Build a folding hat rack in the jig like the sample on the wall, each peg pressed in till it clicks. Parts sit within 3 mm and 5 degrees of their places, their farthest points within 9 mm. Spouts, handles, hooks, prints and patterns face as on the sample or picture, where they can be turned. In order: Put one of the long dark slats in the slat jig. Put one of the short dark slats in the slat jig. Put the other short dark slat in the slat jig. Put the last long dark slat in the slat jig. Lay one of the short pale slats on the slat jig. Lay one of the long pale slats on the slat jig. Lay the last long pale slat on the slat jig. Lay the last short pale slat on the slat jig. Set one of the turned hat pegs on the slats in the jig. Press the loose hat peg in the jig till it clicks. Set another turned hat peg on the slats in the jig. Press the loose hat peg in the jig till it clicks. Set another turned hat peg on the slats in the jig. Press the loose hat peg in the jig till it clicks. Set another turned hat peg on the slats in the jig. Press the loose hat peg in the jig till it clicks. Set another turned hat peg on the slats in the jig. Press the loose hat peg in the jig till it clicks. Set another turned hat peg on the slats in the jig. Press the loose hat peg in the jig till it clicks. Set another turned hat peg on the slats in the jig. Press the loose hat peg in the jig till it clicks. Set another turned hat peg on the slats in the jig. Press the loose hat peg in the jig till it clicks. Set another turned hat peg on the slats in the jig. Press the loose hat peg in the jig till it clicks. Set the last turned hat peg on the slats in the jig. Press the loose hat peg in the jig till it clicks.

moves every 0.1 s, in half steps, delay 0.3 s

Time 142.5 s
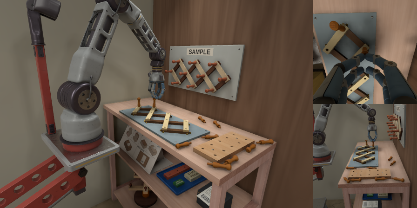C516 R500567518501600500581500559000t519494647i518508647m482509646r482491646e451450458

R500530498m500493496
R500532498i500489496
Rr500506497
hold
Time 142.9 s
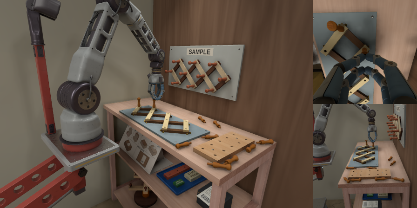C516 R500568518501600501581499559000t519494646i518509647m482506646r482494646e452451458

hold
R499510496t500505499i500490497m500495498r500505498
R501492496t500501499i500495498m500499499r500501499
R507486495498502498500t500496500i500500499m500503500r500497500
R517488491504504499500t500494500i500504500m500504501r500495501
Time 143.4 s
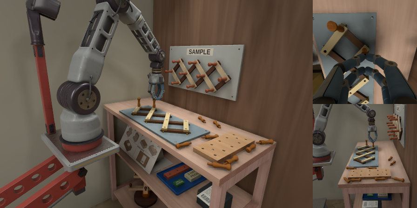C516 R500568518500600502581499559000t519494646i518509647m482506646r482494646e452451458

R540494482512506500500
R562500470520508501500
R583510459529510503500
R593516449537512502500m500501500
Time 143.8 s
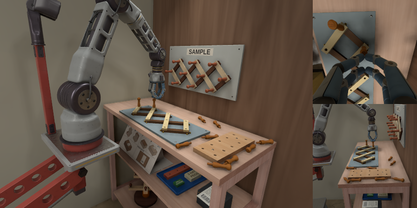C516 R503566516500600503582498558003t519490646i518509646m482509646r482491646e452450455

R594520442545516501500
R592520443549516500500
R597522446546514499500
R600522452544514497500
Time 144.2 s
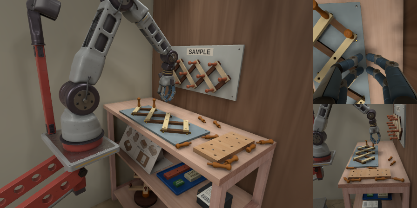C516 R521568507500596527586486549006t519489646i518511646m482511647r482489647e461450447

R605520459538512496500
R608518467532510497500
R596520477524510498500
R578520481518508499500
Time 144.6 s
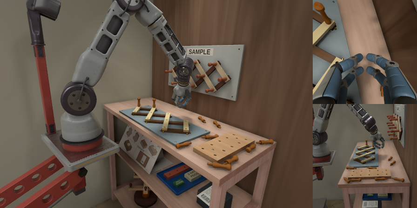C516 R542573496506582557591472532006t519489646i518511646m482511647r482489647e477456439

R551518488512504498500
R527516494506502499500
R510510498
hold
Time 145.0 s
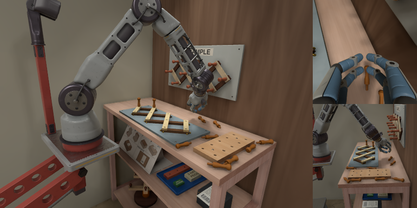C516 R561577491510571569592467521006t519489646i518511646m482511647r482489647e490465435

hold
hold
hold
hold
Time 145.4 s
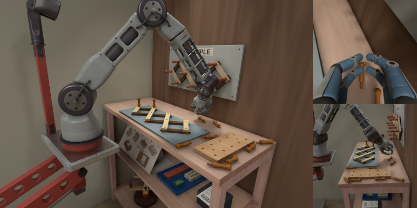C516 R563578491511570570592466520006t519489646i518511646m482511647r482489647e492467435

R500500500502500500500
hold
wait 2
R500508502
R500514502
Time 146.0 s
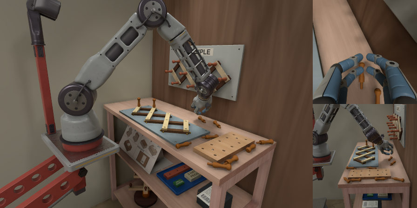C516 R563578491511570571592466520006t519489646i518511646m482511647r482489647e492467435

R500520502
R498524500
R500526500
R500520500
R498514500
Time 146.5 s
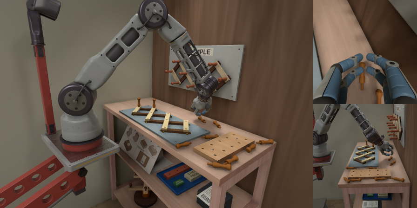C516 R563581491511570571592466520006t519489646i518511646m482511647r482489647e493468435

R496508501
R488504502
R478504503
R473502506
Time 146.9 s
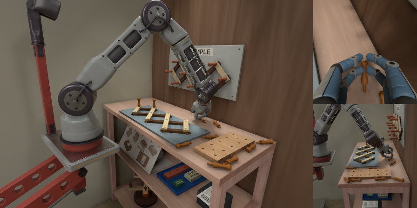C516 R563585491511570571592466520006t519489646i518511646m482511647r482489647e496470436

R471500507
R469500507
R468502505
R469502507m500498500
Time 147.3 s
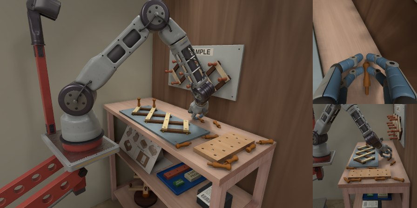C516 R558586492511570571592465519006t519489646i518511646m482512647r482489647e493468436

R469504507
R469506509m500497500
R469504509m500498500
R469500507m500499500
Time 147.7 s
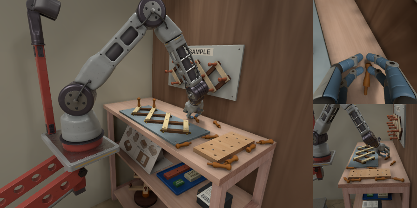C516 R552585493512570571592465519006t519489646i518511646m482512647r482489647e490466437

R470500505m500501500
R472498504m500501500
R476498504
R486500502
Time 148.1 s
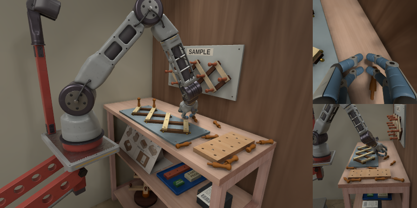C516 R545586495511570571592465519006t519489646i518511646m482510647r482489647e487464438

R494502501
hold
hold
hold
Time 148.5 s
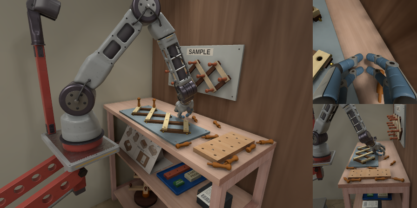C516 R541586496511570571592465520006t519489646i518511646m482511647r482489647e486462439

R507498503498502502500
R515496508499506506500
R527494514498510511500
R537494518498514512500
R542492520498516514500
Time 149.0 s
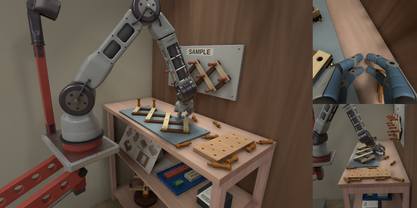C516 R542586496511570570592467519006t519489646i518511646m482511647r482489647e486463439

R541492518498516514500
R537496516498514512500
R528502512500510510500
R515506506499506506500
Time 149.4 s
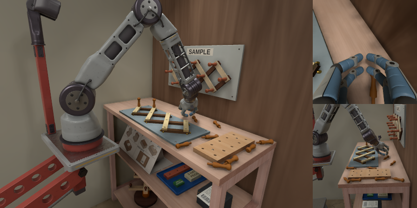C516 R550584500511572568597477509006t519489646i518511646m482511647r482489647e488465441

R504506499
R498506490
R497504480
R498502474
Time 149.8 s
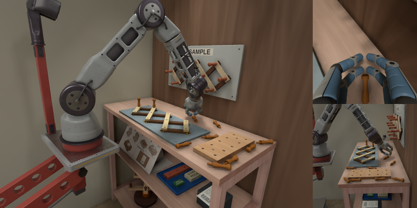C516 R555585502511573567599483503006t519489646i518511646m482511647r482489647e490467442

R498500472
R495500470
R495500470
R497500470
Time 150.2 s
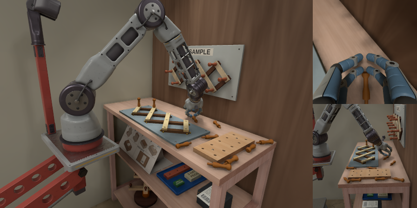C516 R554586497511573567598483503006t519489646i518511646m482511647r482489647e490466440

R498500472
R496500472
R496500476
R498500486
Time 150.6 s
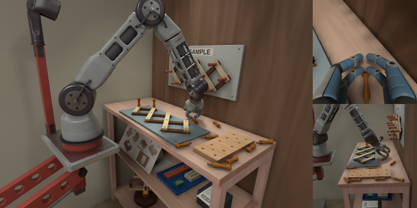C516 R553585491511573567598483503006t519489646i518511646m482511647r482489647e490465436

hold
R500500500
hold
hold
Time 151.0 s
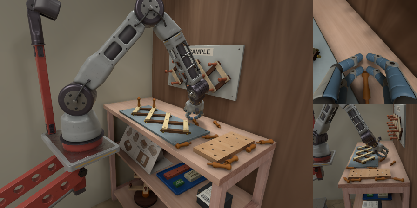C516 R552586487511573567598483503006t519489646i518511646m482511647r482489647e489465435

Rt500496500i500504500m500504500r500496500
Rt500493500i500507500m500508500r500492500
Rr500493500
hold
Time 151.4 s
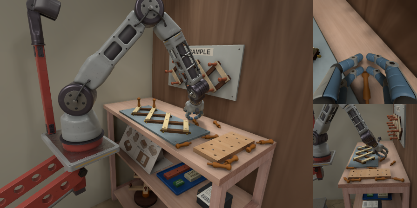C516 R553585487511573567598483503006t519489646i518511646m482511647r482489647e489465435

hold
hold
hold
hold
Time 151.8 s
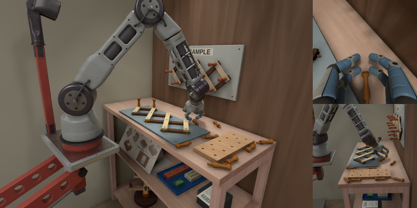C516 R553585487511573567598483503020t519482646i518518647m482519647r482482647e489465435

R500500498496500499500
R502500498486502500500
R500500498474502502500
R501500496460502502500
R503500495450502502500
R505498495449504500500
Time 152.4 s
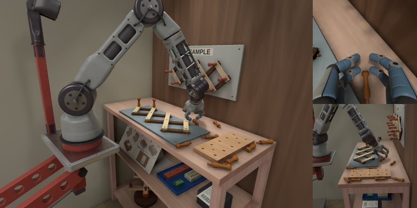C516 R553586486511578562599483503020t519482646i518518647m482519647r482481647e487463436

R503500495451504500500
R503504495454504501500
R503508495458504501500
R503512495469502499500
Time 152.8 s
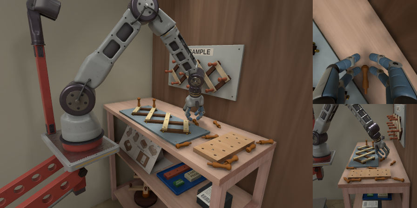C516 R553586484510595531599487507020t519482646i518518647m482519647r482481647e482461444

R502518498484502499500
R500518498
R500510500
R500504500
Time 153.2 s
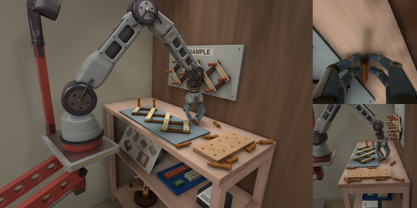C516 R554588483510599505599489508020t519482646i518518647m482519647r482481647e483464451

hold
hold
R500502500t500501500i500498500m500498500r500502500
Rt500504500i500495500m500495500r500505500
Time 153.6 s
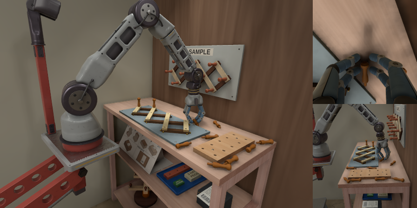C516 R554590483510599504599489508020t519482646i518518647m482519647r482482647e484465451

R500502500m500495500
Rt500504500i500495500m500495500r500505500
Rt500501500i500497499m500497499r500502499
R500502500500498500500t500505498i500491497m500491497r500509497
Rt500510496i500486493m500485493r500515493
R500500500t500512495i500483492m500481491r500519492
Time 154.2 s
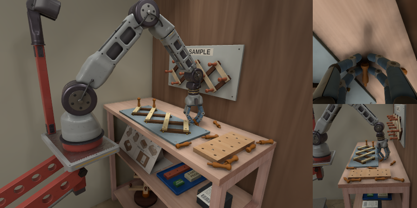C516 R554590483510599504599489508011t519486646i518513647m482514647r482487647e484465451

R500494500i500488494
R500486500t500501500i500499500m500491497r500509497
R498476500500500502500t500496501i500505502m500497499r500503499
R492468501501498504500t500496501i500505502r500503499
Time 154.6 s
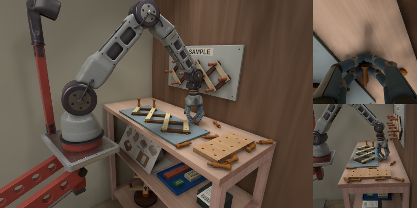C516 R554591483510599504599489508000t519493644i518504643m482511646r482488646e484465451

R478462503504490512500
R461462508507484521500t500504499i500495498m500490496r500510496
R441466511513476530500t500510496i500487494m500483492r500517492
R421470515518468538500i500486493m500482491r500519491
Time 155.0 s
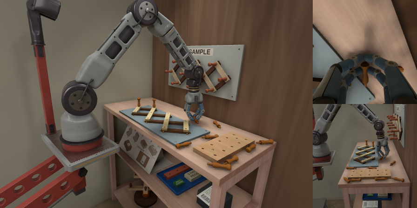C516 R553586483509599504599491509002t519489645i518507644m482512646r482487646e482463450

R411472516523466543500t500504498i500493497m500486494r500514494
R407474517527464544500t500496501i500504502m500496499r500504499
R407476517532464546500i500506502m500497499r500503499
R406476517534466545500i500505502m500497499
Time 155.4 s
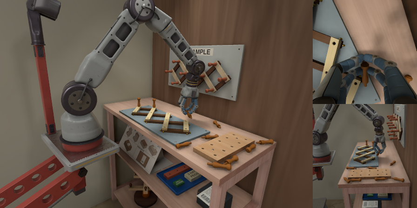C516 R537578486483597515595512530000t519492644i518504643m482511645r482488646e479460447

R406476517535468543500t500503499i500496498m500490496r500510496
R406476517539470540500t500509496i500487494m500483492r500518492
R406478517543474540500t500510496i500486493m500482491r500519491
R406478517545476541500i500490495m500482492
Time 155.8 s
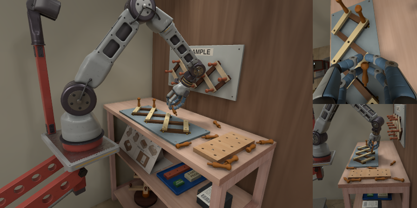C516 R516571491449581527577529557004t519489645i518509645m482512646r482487646e481461446

R404480517547478541500t499500500i500499500m500491497r500509496
R404480517549482539500t500495501i500506502m500497499r500503499
R406482517548486537500t500495501i500506502m500497499
R411486516546488533500t500497501
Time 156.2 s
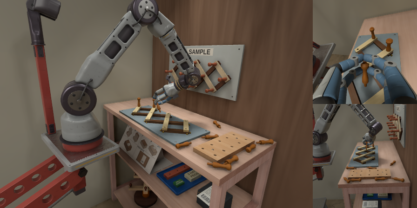C516 R495565495423552537555525580000t519492644i518504643m482511645r482488646e485464448

R427498514537492529500t500504499i500495498m500490496r500510496
R447508508528496522500t500510496i500487494m500483492r500517492
R468518505516498514500t500510496i500486494m500482492r500519492
R484520503507498505500r500518492
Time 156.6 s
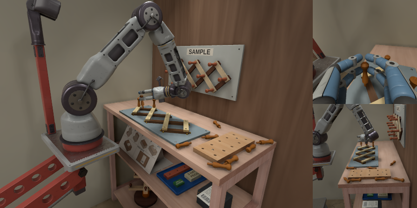C516 R475561500410517541542507590005t518488645i518509645m482512646r482487646e489470455

R496514501t501500500i500499500m500491497r500509497
R500506500t500495501i500506502m500497499r500503499
R500502500500500500500t500496501i500506502m500497499
hold
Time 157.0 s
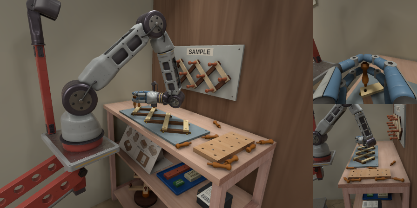C516 R469564501409505540540500592000t518492644i518504643m482511645r482488646e492475458

Rt500504499i500495498m500490496r500510496
Rt500509496i500487494m500483492r500517492
Rt500510496i500486493m500482491r500518491
Rt500507497i500490495m500482492
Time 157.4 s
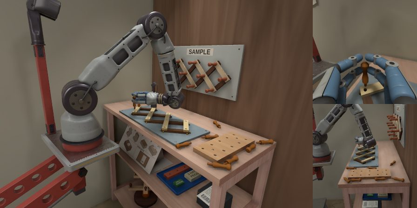C516 R469564501409505540540500592005t519488645i518509645m482512646r482488646e492475458

Rt500500501i500499500m500491497r500509497
Rt500495502i500506503m500497500r500503500
Rr500503499
hold
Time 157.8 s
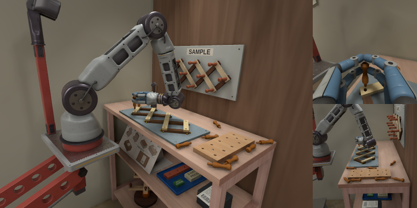C516 R469564501409505540540500592000t519492644i518504643m482512645r482488646e492475458

Rt500503499i500497498m500491496r500509496
Rt500509496i500488494m500484492r500516493
Rt500510496i500486493m500481491r500518492
Rt500508497m500482492r500518492
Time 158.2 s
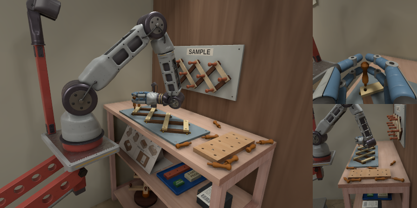C516 R469564501409505540540500592004t519488645i518509645m482512646r482488646e492475458

Rt500502499i500498499m500489495r500511495
R502504500t500495501i500506502m500498499r500503499
R504510497
R504516497t500497501i500504502m500497499
R502516498t500504499i500495498m500490496r500510496
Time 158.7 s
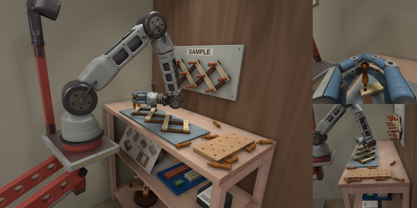C516 R469564501409505540540500592000t519492644i518505643m482511646r482488646e493475458

R502516500t500510496i500487494m500482492r500517492
R500516500t500510496i500486494m500481492r500518492
R500514500m500482492r500518492
R500512498t500500501i500499500m500491497r500509497
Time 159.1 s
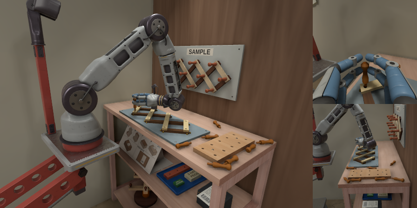C516 R470567500409505540540500592003t519489645i518508644m482512646r482488646e494477459

R502510498t500495502i500506502m500498499r500503499
R502506500i500506502
Rm500497499
R500502500t500504498i500495498m500490496r500510496
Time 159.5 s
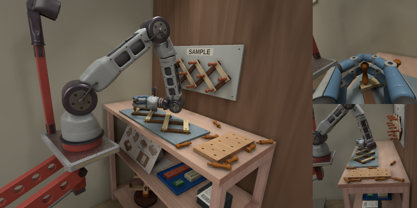C516 R470570500409505540540500592000t519491644i518504643m482511646r482488646e496480460

Rt500510496i500487494m500482492r500517492
Rt500510496i500486494m500481492r500518492
Ri500490495m500482492
Rt500502499i500497498m500489495r500512495
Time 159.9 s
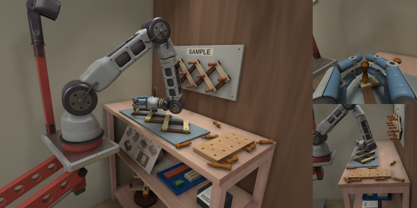C516 R470571500409505540540500592000t519490644i518506644m482512646r482488646e496480460

Rt500493501i500508502m500500499r500501499
Rt500488503i500516504m500507501r500493501
Rt500489503i500515504m500508501r500492501
Rm500508501r500492501
Rm500504501r500496501
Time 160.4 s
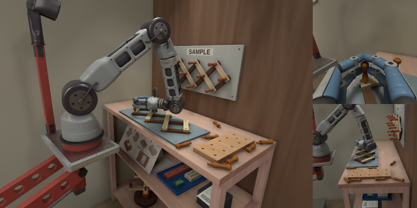C516 R470571500409505540540500592002t519489644i518507643m482513646r482487646e497480460

Rm500501500r500499500
Ri500499500
Rt500501500i500499500
hold
